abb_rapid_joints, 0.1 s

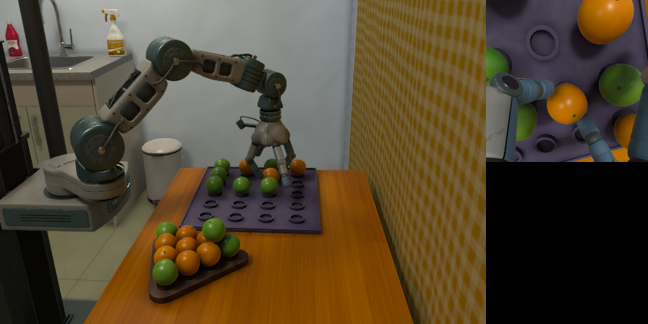R joints 38 -69 40 76 0 64 9, 592 143 49, 0 0 -100, 93 38 0, 46, tips 0 -34 157, 124 0 138, 0 31 158, -124 0 138. Torso joints 464. Base. Camera 650 -1096 580, -10 92 -37, 99 10 -3
MoveAbsJ [37.8,-69.1,39.8,76.2,-0.1,63.7,9.1], vmax, fine, tool0;
g_MoveTo 46.1;
Set_thumb [0.0,-33.8,157.4];
Set_index [123.8,0.0,138.3];
Set_middle [0.0,31.3,158.1];
Set_ring [-123.6,0.0,138.2];
Set_torso [464.3];
Set_base [0.0,0.0,0.0];

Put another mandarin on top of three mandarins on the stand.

MoveAbsJ [37.7,-69.0,39.8,76.1,-0.1,63.9,9.1], vmax, fine, tool0;
g_MoveTo 28.8;
Set_thumb [0.0,-25.8,155.4];
Set_index [117.8,0.0,144.3];
Set_middle [0.0,22.3,154.1];
Set_ring [-116.7,0.0,144.3];
